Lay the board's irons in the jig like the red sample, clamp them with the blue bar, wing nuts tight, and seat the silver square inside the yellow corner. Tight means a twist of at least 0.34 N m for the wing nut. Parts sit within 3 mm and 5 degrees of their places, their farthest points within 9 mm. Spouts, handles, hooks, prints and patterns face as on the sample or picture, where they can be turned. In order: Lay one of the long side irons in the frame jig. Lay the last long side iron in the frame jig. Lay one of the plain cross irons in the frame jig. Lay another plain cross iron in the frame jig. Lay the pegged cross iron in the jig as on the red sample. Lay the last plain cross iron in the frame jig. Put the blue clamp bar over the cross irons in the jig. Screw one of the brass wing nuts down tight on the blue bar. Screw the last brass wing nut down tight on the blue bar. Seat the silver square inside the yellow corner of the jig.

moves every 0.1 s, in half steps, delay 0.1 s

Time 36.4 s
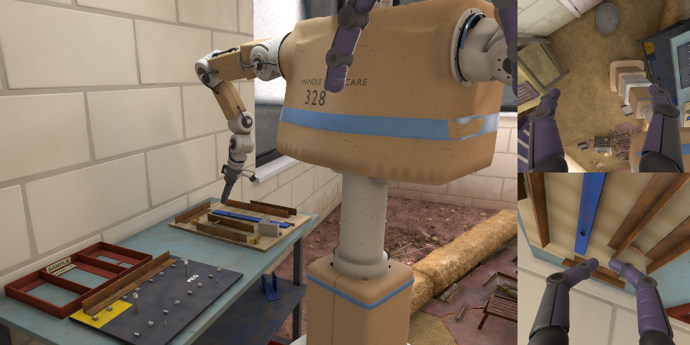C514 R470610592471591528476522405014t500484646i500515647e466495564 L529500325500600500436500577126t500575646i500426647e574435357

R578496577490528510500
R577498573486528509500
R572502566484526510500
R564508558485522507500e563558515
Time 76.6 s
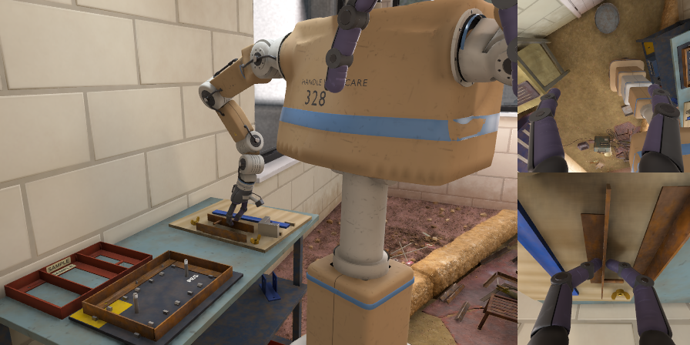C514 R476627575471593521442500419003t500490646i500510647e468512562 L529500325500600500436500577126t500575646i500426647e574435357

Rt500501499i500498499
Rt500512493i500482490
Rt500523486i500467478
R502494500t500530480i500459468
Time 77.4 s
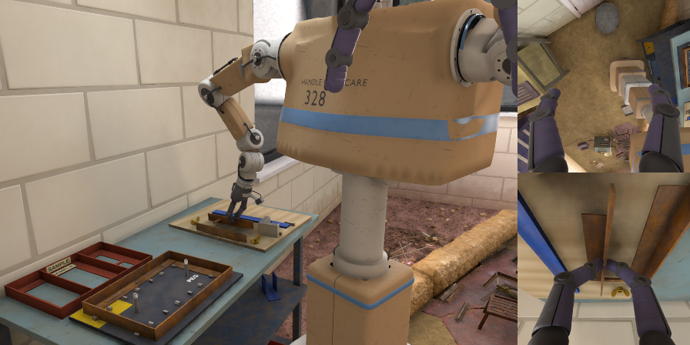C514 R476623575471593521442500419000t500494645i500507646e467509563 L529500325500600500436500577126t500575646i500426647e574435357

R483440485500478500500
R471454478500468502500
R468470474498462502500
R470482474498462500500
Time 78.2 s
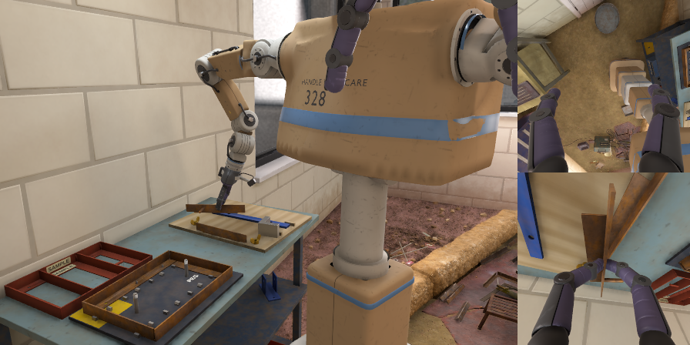C514 R465609565465594506483500402000t500494645i500507646e466493565 L529500325500600500436500577126t500575646i500426647e574435357

R473494471498464502500
R475496471500462500500
R477496470500462500500
R478496472500464500500
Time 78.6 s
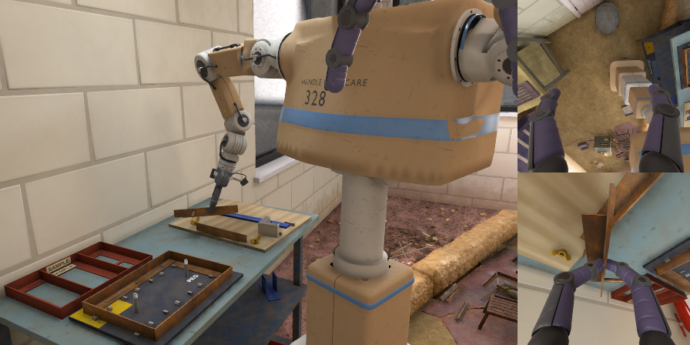C514 R458609559465593496512500401000t500494645i500507646e465491564 L529500325500600500436500577126t500575646i500426647e574435357

R477496470500464500500
R479496470500462502500
R481496469500462502500
R481496469500464500500
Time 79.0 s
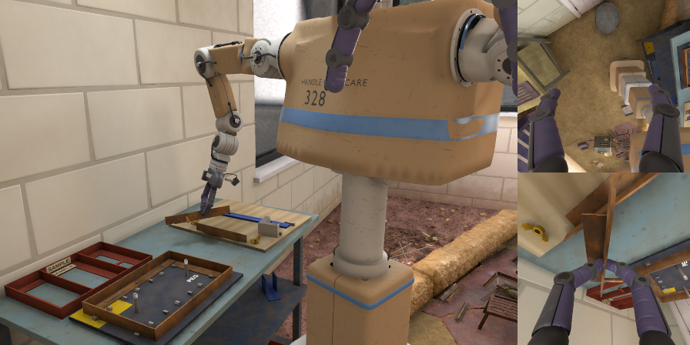C514 R452609552467593486539500408000t500494645i500507646e465489564 L529500325500600500436500577126t500575646i500426647e574435357

R481494469498464500500
R483494467498462500500
R485496466500462500500
R485496466500462500500
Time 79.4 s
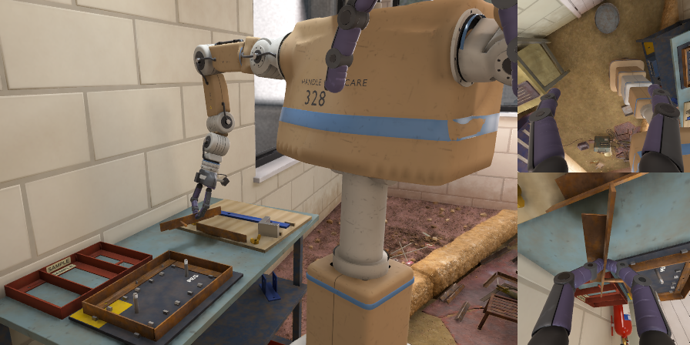C514 R448609544472593477564500423000t500494645i500507646e465487564 L529500325500600500436500577126t500575646i500426647e574435357

R485496466500462500500
R485496466500462500500
R486494464500462500500
R489494466500462502500
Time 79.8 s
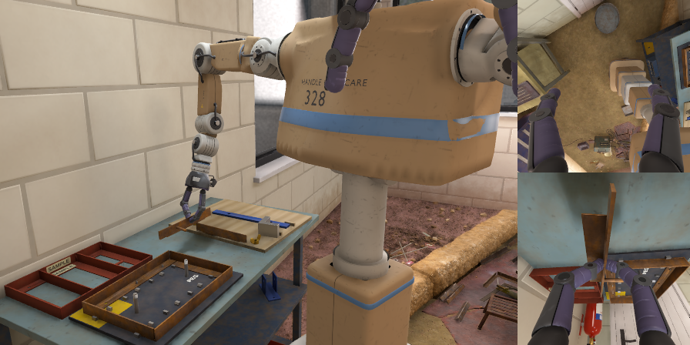C514 R444609537480593470583500444000t500494645i500507646e464487563 L529500325500600500436500577126t500575646i500426647e574435357

R490496463500462502500
R490496461500462500500
R492496463500464500500
R492496463500464500500
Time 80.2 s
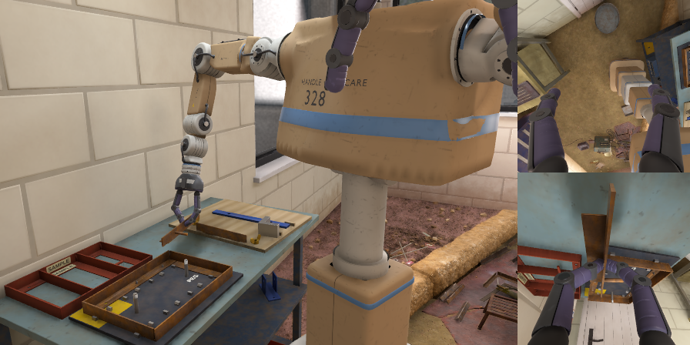C514 R442609529489593466596500471000t500494645i500507646e463489563 L529500325500600500436500577126t500575646i500426647e574435357

R494496462500462500500
R494494462500462500500
R496494462500464500500
R496496460498462500500
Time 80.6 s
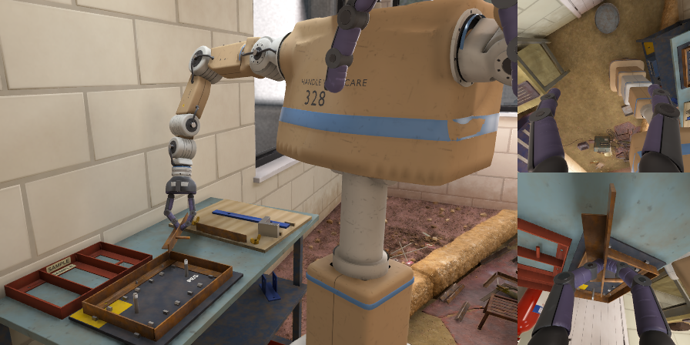C514 R440609521500594465600500499000t500494645i500507646e461493561 L529500325500600500436500577126t500575646i500426647e574435357

R497496460500462500500
R497496460500464500500
R499496459500462500500
R501496457500462500500e477532470
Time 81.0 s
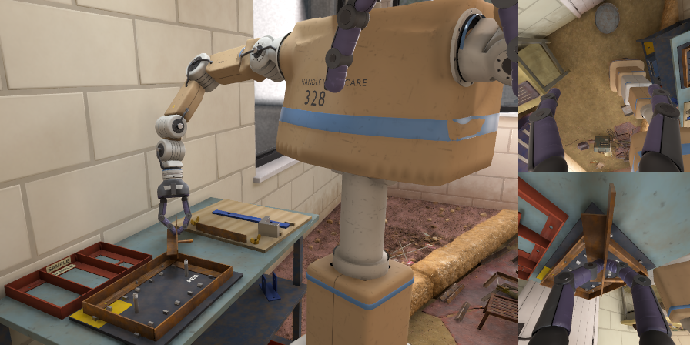C514 R439609512510593466596500527000t500494645i500507646e459499558 L529500324500600500436500577126t500575646i500426647e574435357

R501496457500464500500
R501494455500462500500
R505496458500462500500
R505496458500462502500
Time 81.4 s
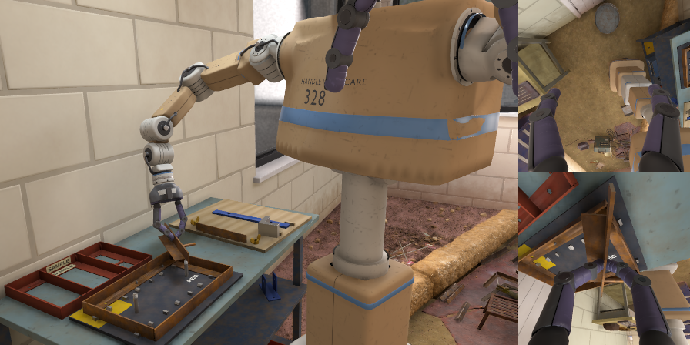C514 R439609502520593470585500553000t500494645i500507646e455505552 L529500324500600500436500577126t500575646i500426647e574435357

R507498456500462502500t500527482i500459468
R508500453500462500500
R507506458500464500500
R508512459500466500500
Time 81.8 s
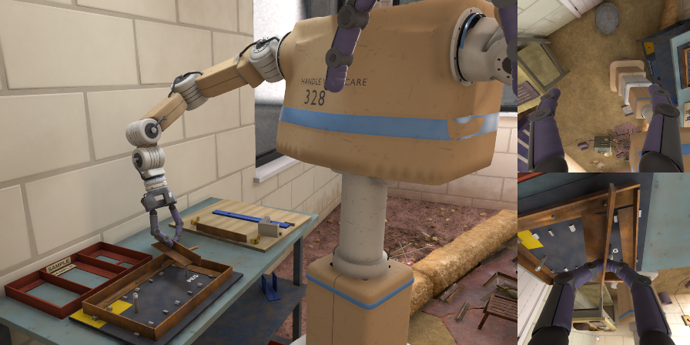C514 R440609493527593477566500575000t500494645i500507646e450511543 L529500324500600500436500577126t500575646i500426647e575435357

R507520468500474500500
R507528476500480500500
R507526486
R505518495500496500500
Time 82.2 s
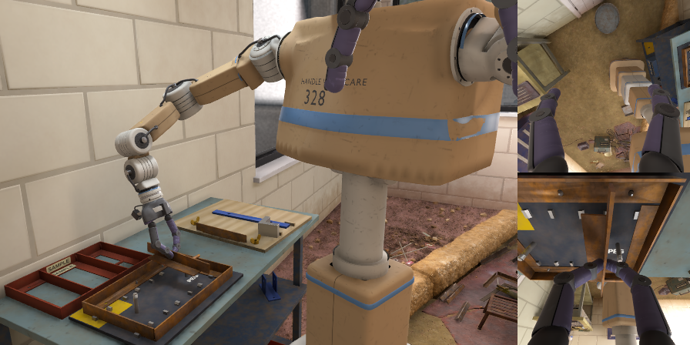C514 R441615486532593483548500588000t500494645i500507646e447517532 L529500324500600500436500577126t500575646i500426647e575435357

R504508499
hold
hold
hold
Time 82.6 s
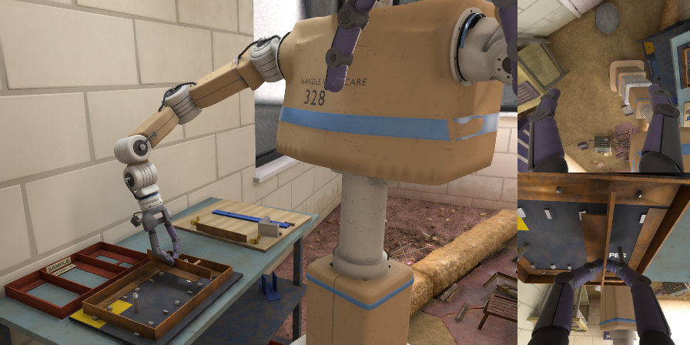C514 R441618485532593484546500589000t500494645i500507646e447519529 L529500325500600500436500577126t500575646i500426647e575435357

hold
R500500500500498498500
R498506500501496496500
R500508498
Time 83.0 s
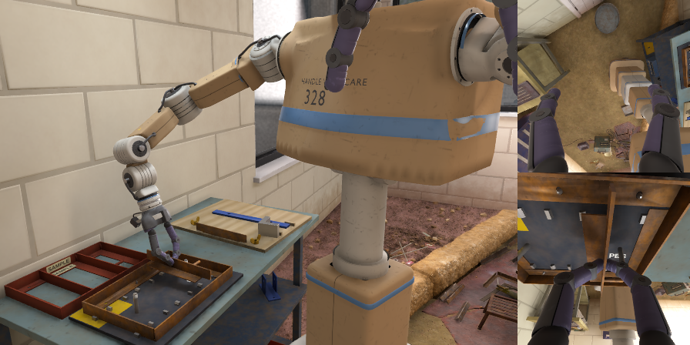C514 R441618485533593484545499589000t500494645i500507646e447519528 L529500325500600500436500577126t500575646i500426647e575435357

R502508498
R508504498500500502500
R512500497
R508502498497500497500
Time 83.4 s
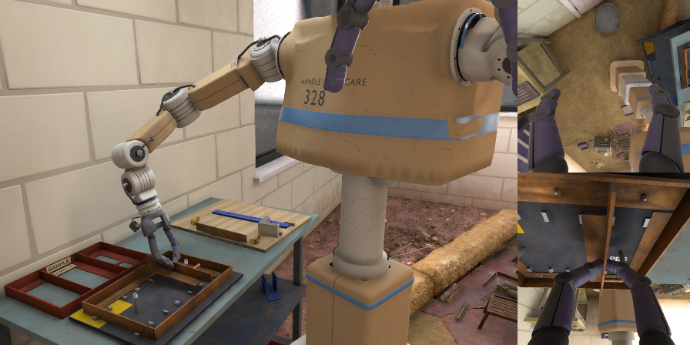C514 R441621485534593485545498589000t500494645i500507646e447521526 L529500324500600500436500577126t500575646i500426647e575435357

R500508502496500493500
R500516500496500493500
R500520500497500495500
R502516500
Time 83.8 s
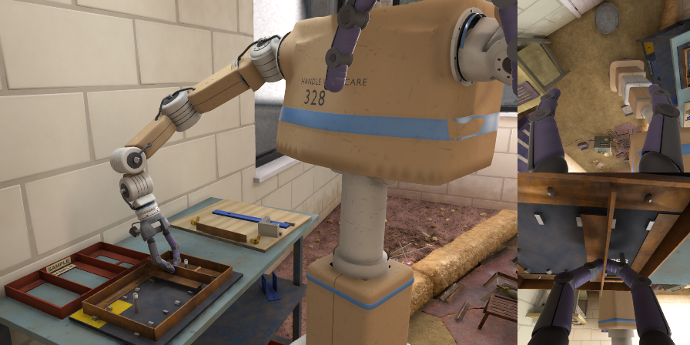C514 R441624485538591483545498589000t500494645i500507646e447523522 L529500324500600500436500577126t500575646i500426647e575435357

R504512501
R504508501
R502504500
R498500502
